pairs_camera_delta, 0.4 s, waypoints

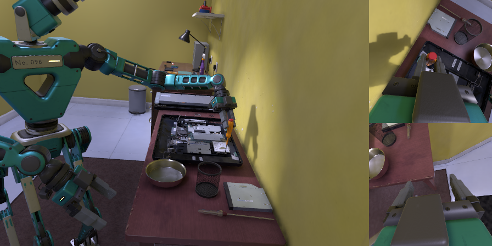R -207 221 637, 68 65 34, 2 44 -90, 94. L 189 9 1031, 17 92 -34, -94 5 -33, 24. Camera 549, 8 -92 -38

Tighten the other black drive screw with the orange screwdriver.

R: position x=+0 y=+0 z=+0 | L: position x=+0 y=-2 z=-3 rotation rx=+0.9 ry=-9.1 rz=-3.7 grip=-24
